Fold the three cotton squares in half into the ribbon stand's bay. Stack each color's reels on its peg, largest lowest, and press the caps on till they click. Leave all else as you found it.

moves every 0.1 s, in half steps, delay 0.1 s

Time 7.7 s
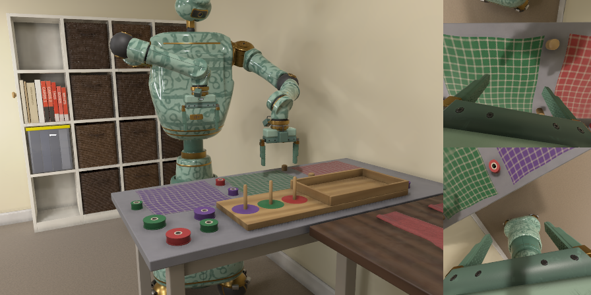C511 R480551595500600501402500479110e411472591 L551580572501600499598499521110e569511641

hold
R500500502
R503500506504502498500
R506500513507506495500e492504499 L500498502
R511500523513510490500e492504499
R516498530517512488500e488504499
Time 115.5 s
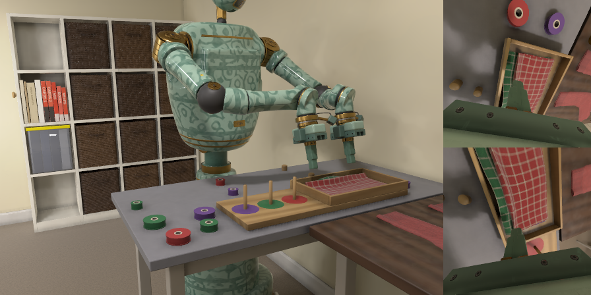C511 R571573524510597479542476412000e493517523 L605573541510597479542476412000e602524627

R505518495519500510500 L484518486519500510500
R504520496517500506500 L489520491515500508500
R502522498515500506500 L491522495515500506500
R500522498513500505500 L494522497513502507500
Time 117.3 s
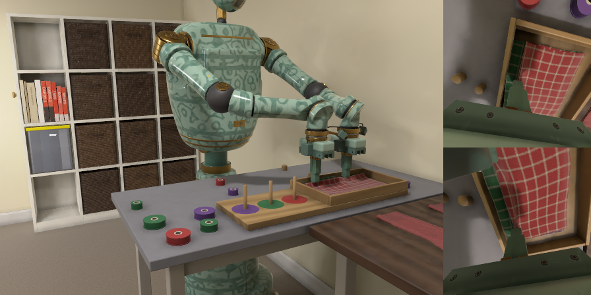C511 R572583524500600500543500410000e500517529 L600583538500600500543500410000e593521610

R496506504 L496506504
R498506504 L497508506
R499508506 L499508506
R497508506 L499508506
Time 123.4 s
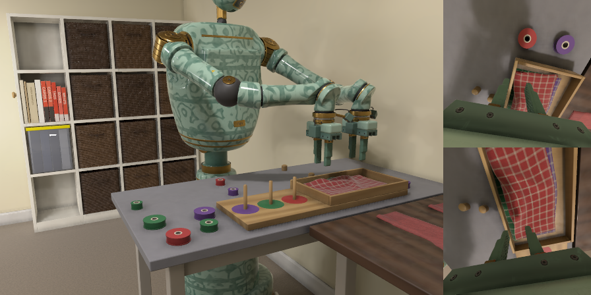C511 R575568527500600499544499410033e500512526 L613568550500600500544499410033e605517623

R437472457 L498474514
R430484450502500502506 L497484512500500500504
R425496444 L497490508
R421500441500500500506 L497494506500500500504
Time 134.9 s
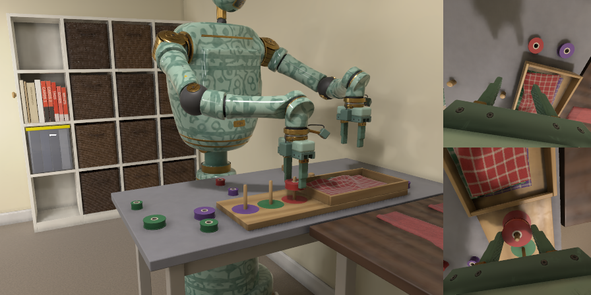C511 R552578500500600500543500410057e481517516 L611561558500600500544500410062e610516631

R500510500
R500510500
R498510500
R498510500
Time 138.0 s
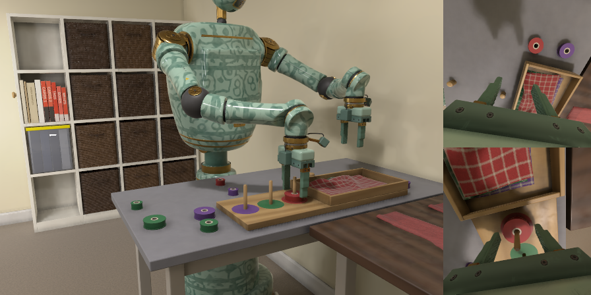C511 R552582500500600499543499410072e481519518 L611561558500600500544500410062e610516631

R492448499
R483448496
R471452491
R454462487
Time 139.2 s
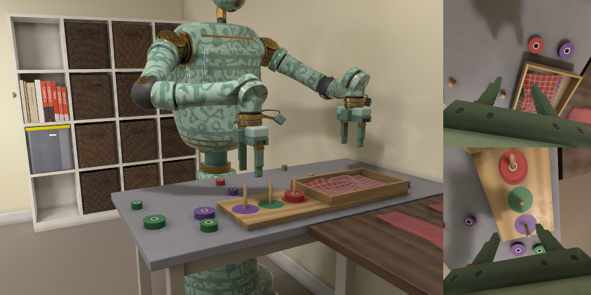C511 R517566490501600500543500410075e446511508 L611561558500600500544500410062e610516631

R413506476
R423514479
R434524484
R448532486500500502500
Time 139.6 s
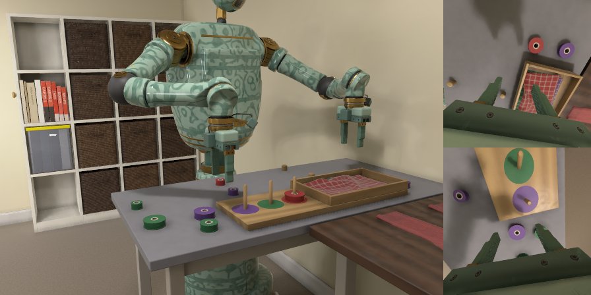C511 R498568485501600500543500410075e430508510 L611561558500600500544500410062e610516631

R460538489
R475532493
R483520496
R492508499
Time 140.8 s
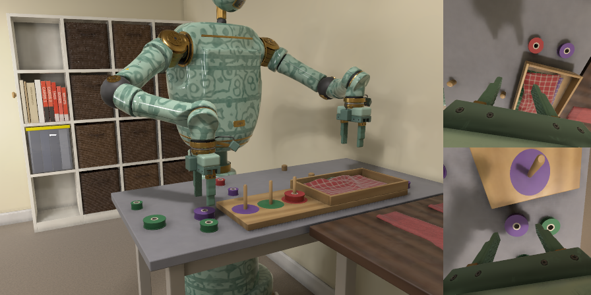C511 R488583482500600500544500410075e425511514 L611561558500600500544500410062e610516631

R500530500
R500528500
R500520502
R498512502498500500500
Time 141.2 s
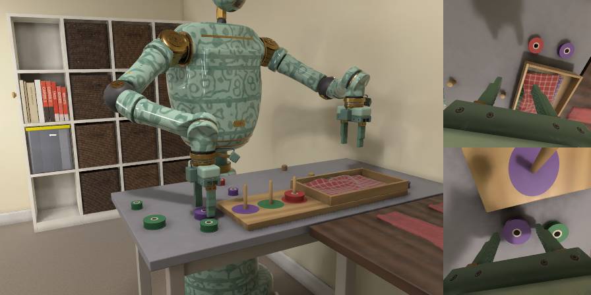C511 R488590482500600501544501410075e427514515 L611561558500600500544500410062e610516631

hold
R500500500
hold
hold
R500500500500500500494
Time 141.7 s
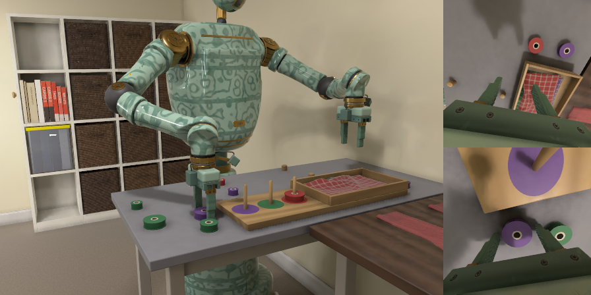C511 R488592482500600500544500410075e427515515 L611561558500600500544500410062e610516631

hold
R500498502500500500494
hold
R498500500500500500494
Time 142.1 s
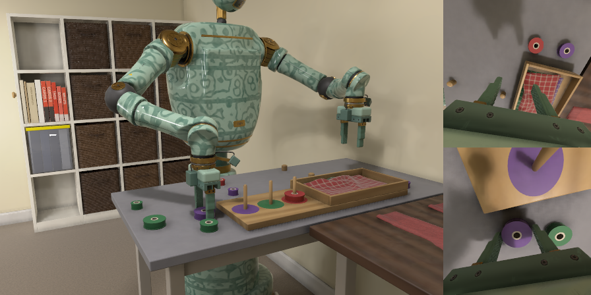C511 R488592482500600500544500410063e427515515 L611561558500600500544500410062e610516631

hold
R500500500500500500494
hold
hold
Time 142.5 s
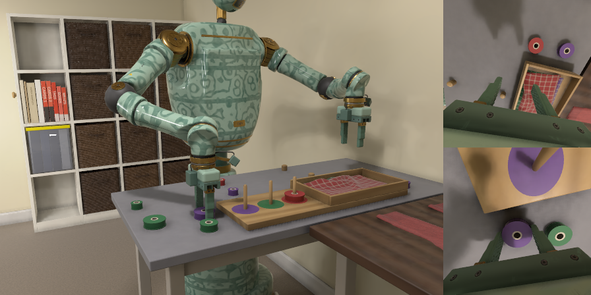C511 R488592482500600500544500410057e427515515 L611561559500600500544500410062e610516631

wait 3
R500492500
R500482500
R500470502
R500460502
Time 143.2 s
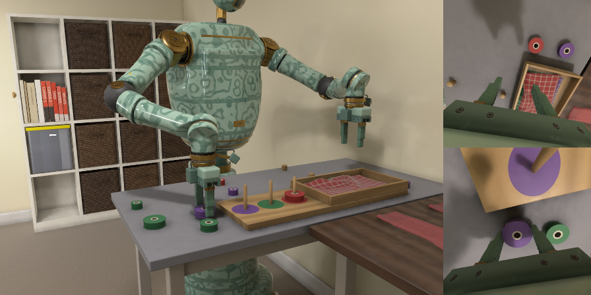C511 R488590482500600500544500410057e427514515 L611561558500600500544500410062e610516631

R504452500
R508448501
R514444500
R520444502
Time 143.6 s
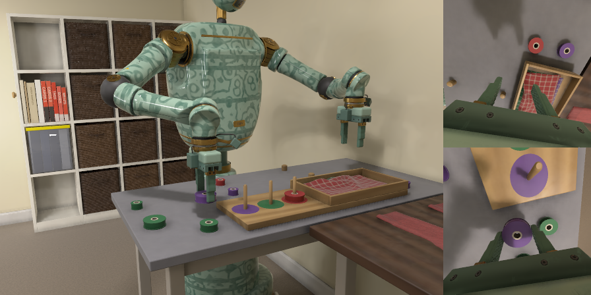C511 R490577482500600500544500410057e425509513 L611561558500600500544500410062e610516631

R524444501
R530446500
R544456499
R558470499
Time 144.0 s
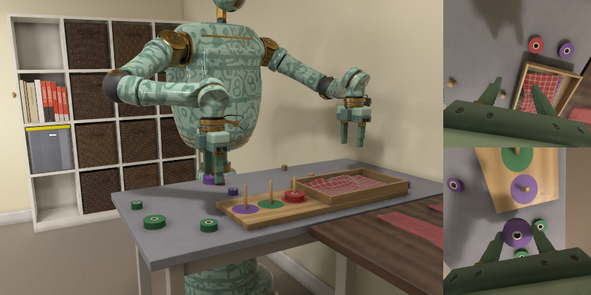C511 R497566482500600500544500410057e430506510 L611561559500600500544500410062e610516631

R566486500500502500500
R567498502500502498500
R557506501
R542510501
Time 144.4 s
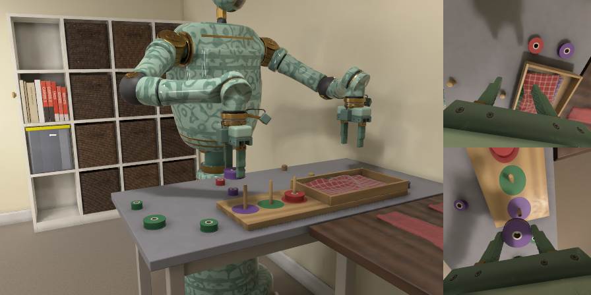C511 R511565482500600500543500410057e443509508 L611561558500600500544500410062e610516631

R528510501
R516506500
R508502499
R502500500
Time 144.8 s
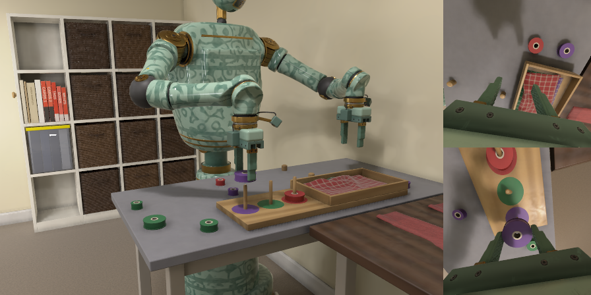C511 R516566482500600500543500410057e447510508 L611561558500600500544500410062e610516631

hold
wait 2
R498502500
R498506500
R498508502
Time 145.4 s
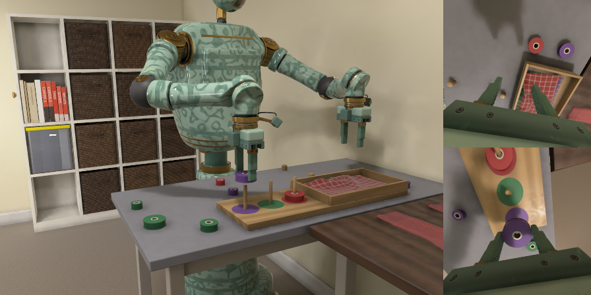C511 R516567482500600500543500410057e447511508 L611561558500600500544500410062e610516631

R500510502
R500510502
R500510500500500502500
R498510500
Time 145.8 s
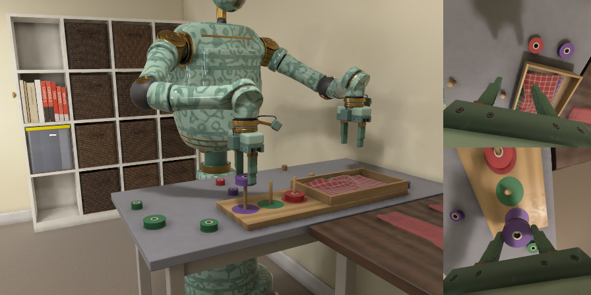C511 R516569482500600500543500410057e447512508 L611561558500600500544500410062e610516631

R498510500
R498510500
R500510502
R500510502
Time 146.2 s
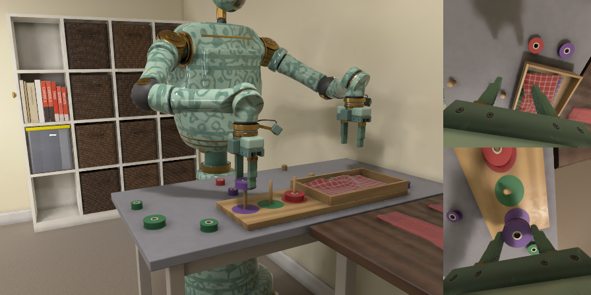C511 R516572482499600500543500410057e448513509 L611561558500600500544500410062e610516631

R500508500
R500508500
R498510500
R498510502
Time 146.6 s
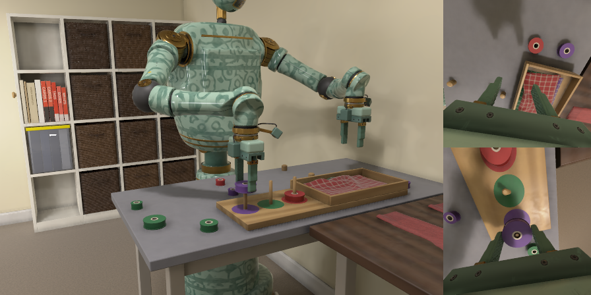C511 R516574482500600500543500410057e448514509 L611561558500600500544500410062e610516631

R500510502
R500510500
R500510500
R500510500
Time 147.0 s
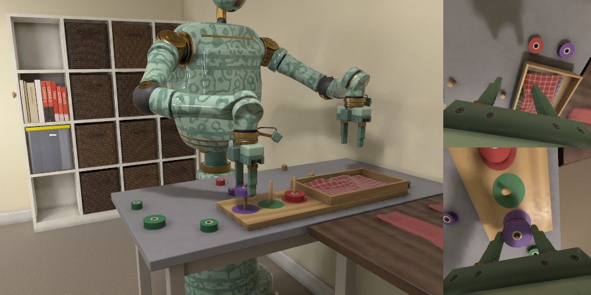C511 R516577482499600500543500410057e449515510 L611561558500600500544500410062e610516631

R498510502
R498510500
R500510500
R500508500
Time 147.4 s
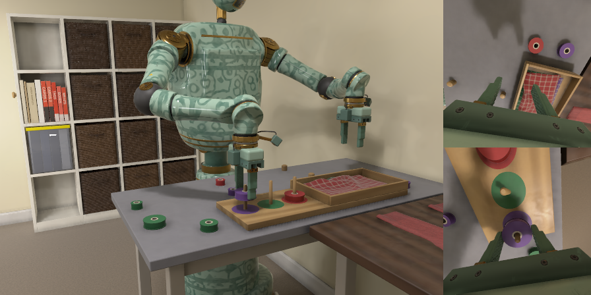C511 R516579482500600500543500410057e449516510 L611561558500600500544500410062e610516631

R498508502
R498510502
R500510500
R500510500
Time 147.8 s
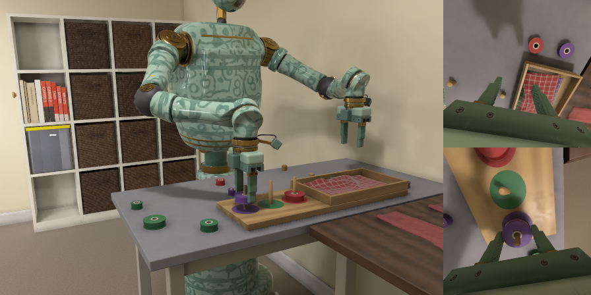C511 R516582482500600500543500410057e450517511 L611561558500600500544500410062e610516631

R500510502
R500510502
R500510500
R500510500
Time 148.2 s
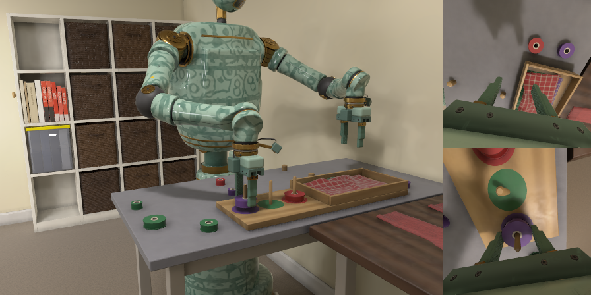C511 R516584482500600500543500410057e450518511 L611561558500600500544500410062e610516631

R498510500
R498510500
R500508500
R500508502
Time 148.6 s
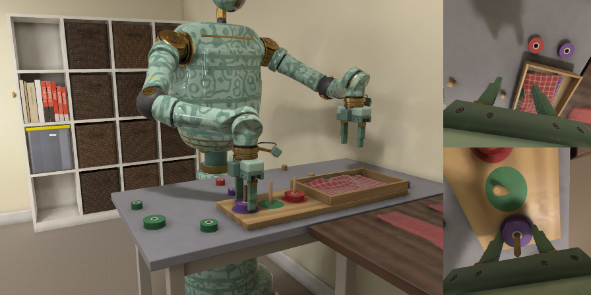C511 R516587482500600500543500410057e450519512 L611561558500600500544500410062e610516631

R500498500
hold
hold
R498500502
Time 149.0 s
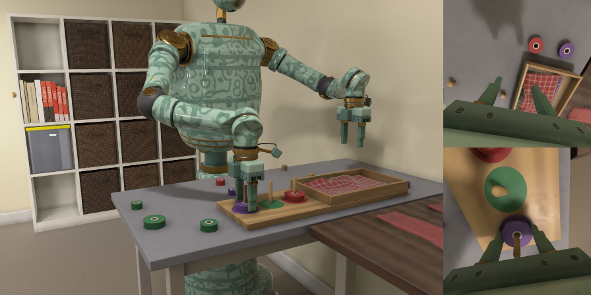C511 R516587482500600500543500410057e451519512 L611561558500600500544500410062e610516631

hold
hold
R500498500500500500515
hold
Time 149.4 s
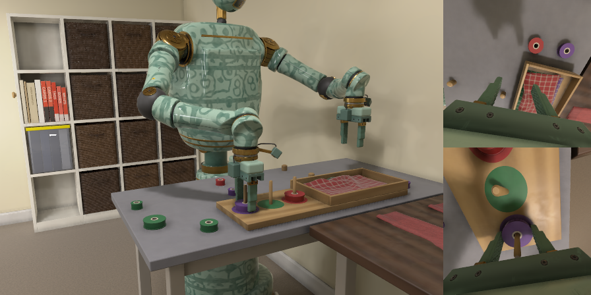C511 R516587482500600500543500410057e451519512 L611561558500600500544500410062e610516631

R500500502
hold
hold
hold
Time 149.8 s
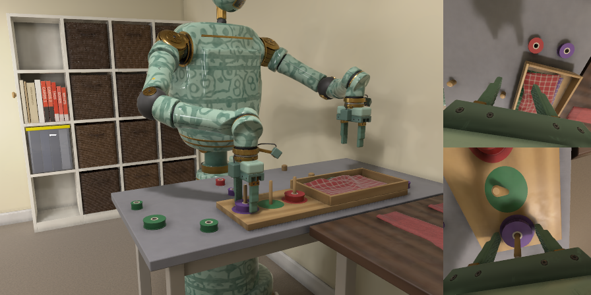C511 R516587482500600500543500410072e451519512 L611561558500600500544500410062e610516631

R498490500
R498480500
R500468500
R500458500
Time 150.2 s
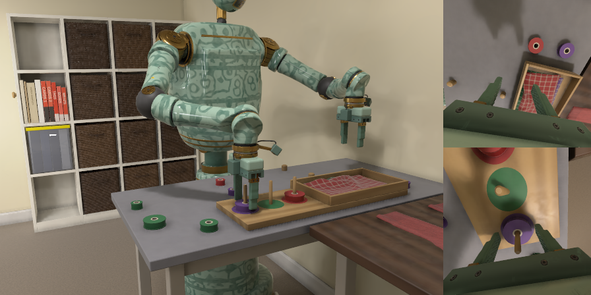C511 R516584482500600500543500410072e450518512 L611561558500600500544500410062e610516631

R500450500
R496448500
R486448498
R477452495
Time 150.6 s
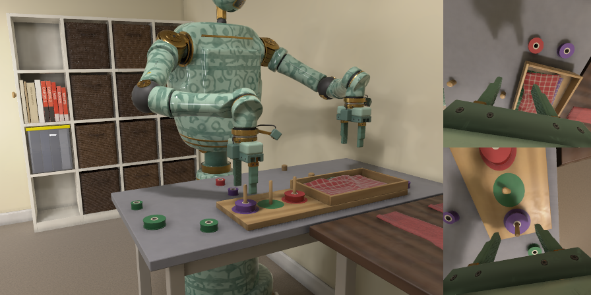C511 R515573482500600500543500410072e448514509 L611561558500600500544500410062e610516631

R463460492
R448468488
R432482486
R421496483500498500503
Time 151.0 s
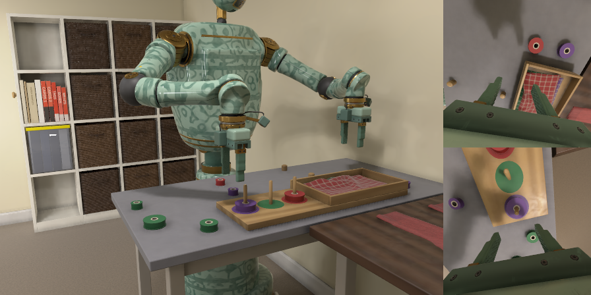C511 R503565479500600500543500410072e436507508 L611561558500600500544500410062e610516631

R417502482
R415502480
R415502482
R415504482
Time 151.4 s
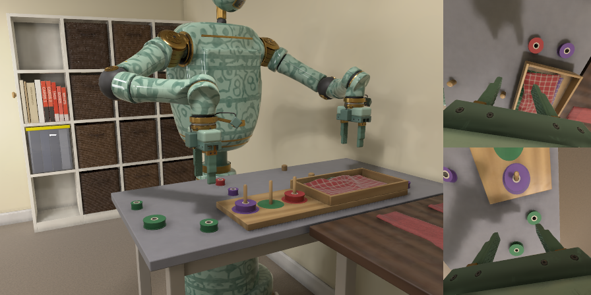C511 R487566475500600499544500410075e425504511 L611561558500600500544500410062e610516631

R415504482
R419506481
R427514482
R436524485
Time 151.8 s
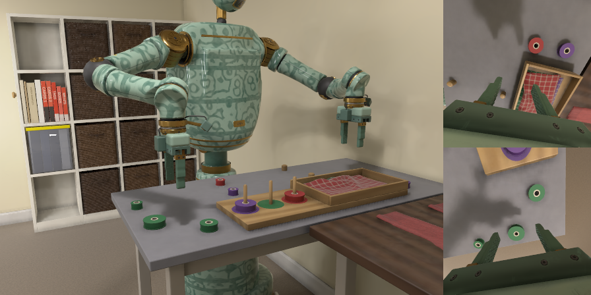C511 R469568471500600500544500410075e413498515 L611561559500600500544500410062e610516631

R450534490
R463538494
R473530495
R484520498500500500500
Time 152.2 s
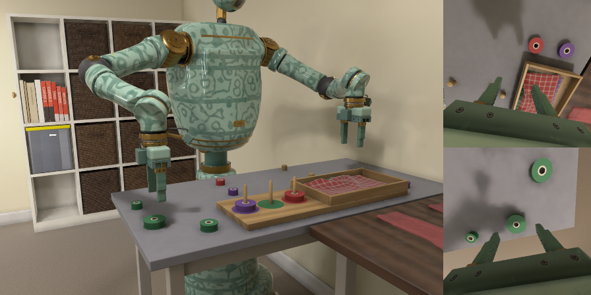C511 R459575469500600500544500410075e409496517 L611561558500600500544500410062e610516631

R494510501
hold
R500498500
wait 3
R500508500
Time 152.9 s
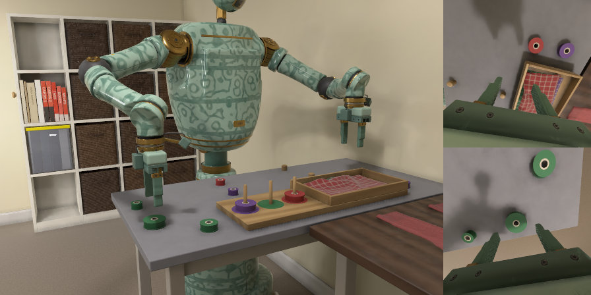C511 R457577469500600500544500410075e409497517 L611561558500600500544500410062e610516631

R498518502
R498528502
R498536502
R498536502
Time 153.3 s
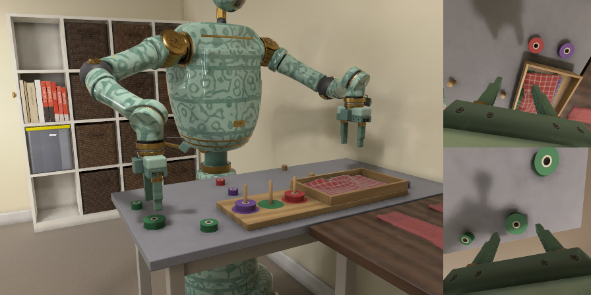C511 R457581469500600500544500410075e410499517 L611561558500600500544500410062e610516631

R500532502
R500528502
R498526500
R500520500
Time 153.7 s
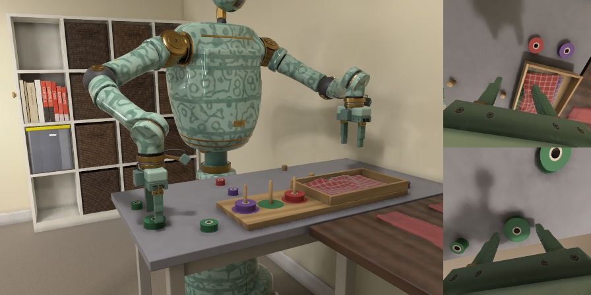C511 R457589469500600500544500410075e413504518 L611561558500600500544500410062e610516631

R500512500
R500506500
hold
hold
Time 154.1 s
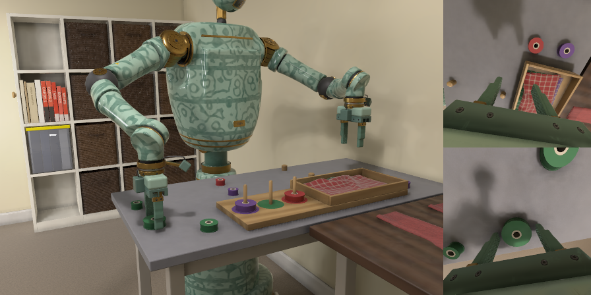C511 R457592469500600500543500410075e413505518 L611561558500600500544500410062e610516631

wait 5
R500498500500500500494
hold
R500498502500500500494
hold
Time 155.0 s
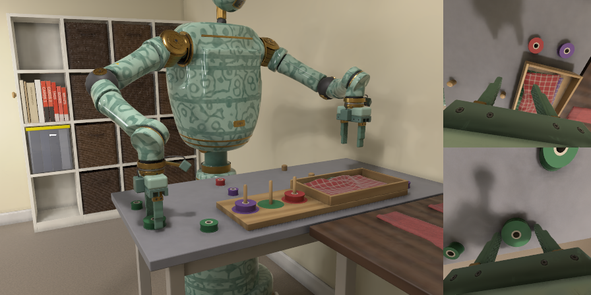C511 R457592469500600500543500410063e413505518 L611561558500600500544500410062e610516631

R500500500500500500494
hold
R500498500500500500494
hold
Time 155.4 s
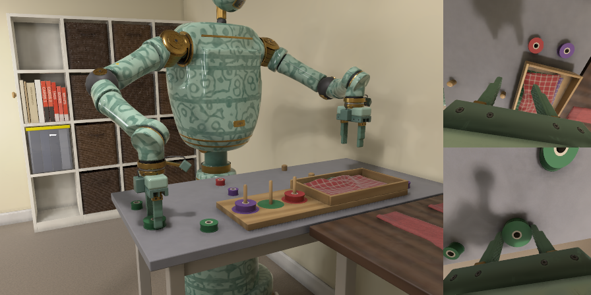C511 R457592469500600500544500410056e413505518 L611561558500600500544500410062e610516631

hold
hold
R498500502500500500494
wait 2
R500498500
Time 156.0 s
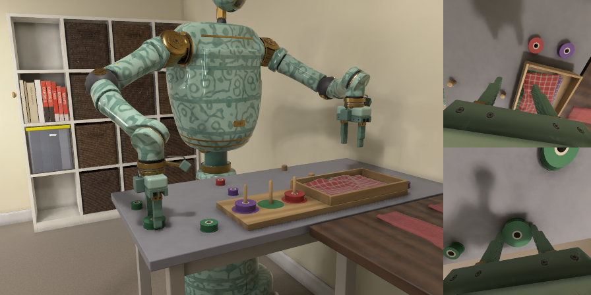C511 R457592469500600500544500410056e413505518 L611561558500600500544500410062e610516631

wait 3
R500492500
R500482500
R500470502
R500460502
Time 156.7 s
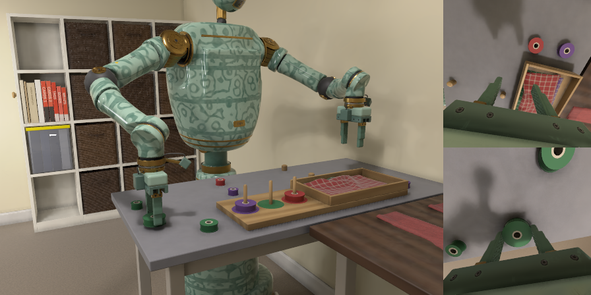C511 R457589469500600500544500410056e413504518 L611561558500600500544500410062e610516631

R506452501
R510446503
R519444506
R525442509
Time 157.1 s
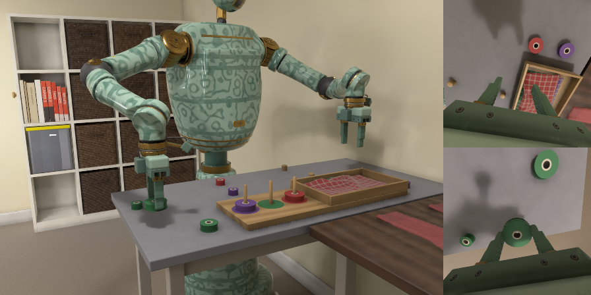C511 R460577469500600500544500410056e410498517 L611561558500600500544500410062e610516631

R531444510
R536450512
R548462514
R560474517
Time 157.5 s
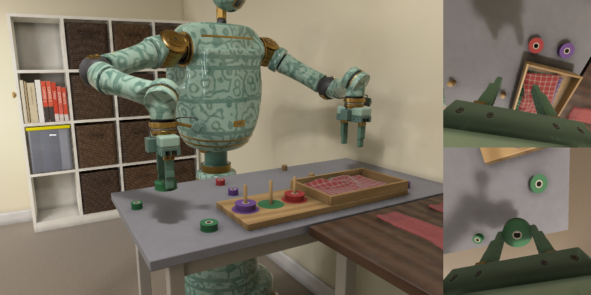C511 R466567471500600500544500410056e410496516 L611561558500600500544500410062e610516631

R573486520
R583496524
R586500526
R583498524
